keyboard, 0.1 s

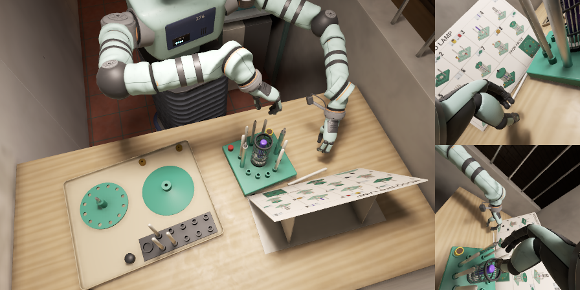R 133 720 497, 0 100 0, 96 0 -28, 22, tips 13 22 104, 20 57 106, 6 57 105. L 351 926 486, -6 100 0, -1 0 100, 17, tips 13 -24 104, 20 -54 105, 5 -54 105. Base. Camera 1000, 0 89 46, 100 1 0

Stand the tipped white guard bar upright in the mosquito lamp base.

R> x1 L> a1 f3 s11 q5
